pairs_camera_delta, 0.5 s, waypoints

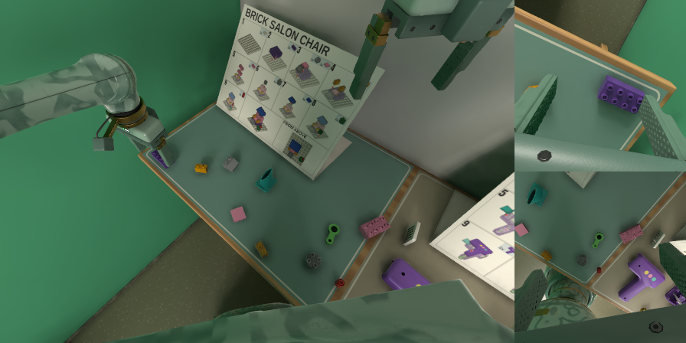R 192 -118 307, 1 54 84, 99 -13 8, 110. L -253 -45 566, 0 54 84, -87 -41 26, 82. Base. Head -9 57. Camera 546, 0 -54 -84

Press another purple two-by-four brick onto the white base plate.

R: position x=+0 y=+0 z=+0 | L: position x=-23 y=-21 z=+57 rotation rx=+0.0 ry=+6.3 rz=+10.5 | base forward=+0 left=+0 turn_left=+0.0
